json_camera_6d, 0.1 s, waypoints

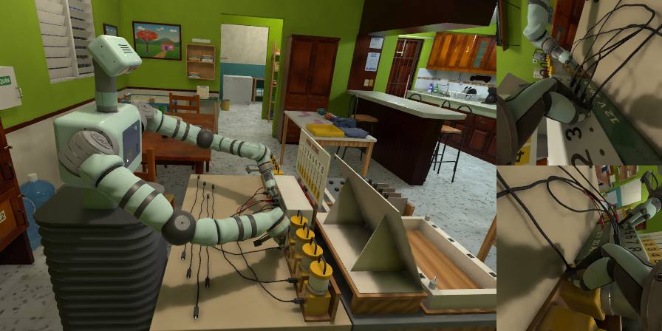R 124 290 1003, 36 85 38, -9 -37 92, 0, tips 14 31 104, 14 51 105, 5 38 53. L 112 139 1175, 36 85 38, -9 -37 92, 1, tips 14 -31 104, 13 -50 105, 5 -38 53. Base. Camera 676, 6 -93 -37
{"right": {"position": [0.124, 0.290, 1.003], "rotation": [-0.928, 0.369, 0.057, -0.091, -0.372, 0.924], "gripper": 0.000, "thumb": [0.014, 0.031, 0.104], "index": [0.014, 0.051, 0.105], "middle": [0.005, 0.038, 0.053]}, "left": {"position": [0.112, 0.139, 1.175], "rotation": [-0.928, 0.368, 0.060, -0.088, -0.375, 0.923], "gripper": 0.001, "thumb": [0.014, -0.031, 0.104], "index": [0.013, -0.050, 0.105], "middle": [0.005, -0.038, 0.053]}, "base": [0.000, 0.000, 0.000]}

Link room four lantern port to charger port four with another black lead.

{"right": {"position": [0.120, 0.291, 1.005], "rotation": [-0.929, 0.365, 0.060, -0.086, -0.372, 0.924], "gripper": 0.000, "thumb": [0.014, 0.052, 0.094], "index": [0.017, 0.028, 0.095], "middle": [0.005, 0.037, 0.054]}, "left": {"position": [0.110, 0.140, 1.174], "rotation": [-0.930, 0.364, 0.056, -0.091, -0.374, 0.923], "gripper": 0.000, "thumb": [0.015, -0.053, 0.094], "index": [0.018, -0.026, 0.094], "middle": [0.005, -0.038, 0.053]}, "base": [0.000, 0.000, 0.000]}
